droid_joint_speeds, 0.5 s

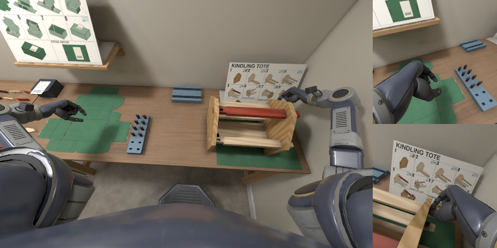R joints 66 55 -55 56 76 -63 -18, 573 -447 1050, 5 39 -92, 100 -7 3, 0, tips 16 39 124, 16 57 125, 7 45 63, -10 43 56, -22 42 51. L joints 76 45 -25 62 64 -97 -34, 415 514 1072, 0 -50 -87, -100 0 0, 9, tips 15 -30 125, 15 -63 126, 6 -44 75, -10 -40 66, -22 -39 60. Torso joints 761. Base. Head 4 60. Camera 100 4 1605, 50 3 -87, 6 -100 0

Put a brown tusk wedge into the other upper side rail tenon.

[0.02, 0.02, -0.05, 0.00, 0.04, 0.02, 0.00, 0.99, 0.001, -0.004, 0.000, -0.001, 0.007, 0.002, 0.000, 0.000, 0.000, 0.000, 0.000, 0.000, 0.000, 0.000, 0.000, 0.00, 0.00, 0.00, 0.00, 0.00, 0.00, 0.00, 0.91, 0.000, 0.000, 0.000, 0.000, 0.000, 0.000, 0.000, 0.000, 0.000, 0.000, 0.000, 0.000, 0.000, 0.000, 0.000, -0.001, 0.000, 0.000, 0.000, 0.00, 0.00]
